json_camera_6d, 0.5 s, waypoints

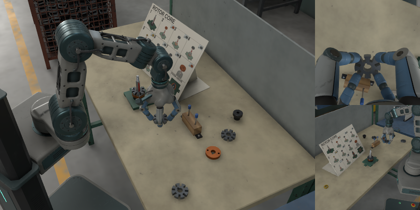R 11 45 1304, 1 74 67, 5 -67 74, 51, tips 0 -35 156, 35 0 156, 0 35 157, -35 0 156. Base. Camera 1024, 0 -74 -67
{"arm": {"position": [0.011, 0.045, 1.304], "rotation": [-0.999, -0.022, 0.044, 0.047, -0.671, 0.740], "gripper": 0.051, "thumb": [0.000, -0.035, 0.156], "index": [0.035, 0.000, 0.156], "middle": [0.000, 0.035, 0.157], "ring": [-0.035, 0.000, 0.156]}, "base": [0.000, 0.000, 0.000]}

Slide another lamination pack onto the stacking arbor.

{"arm": {"position": [-0.044, -0.074, 1.375], "rotation": [-0.863, 0.341, -0.372, -0.505, -0.583, 0.637], "gripper": 0.036, "thumb": [0.000, -0.006, 0.141], "index": [-0.008, 0.000, 0.131], "middle": [0.000, -0.009, 0.131], "ring": [0.008, 0.000, 0.131]}, "base": [0.000, 0.000, 0.000]}
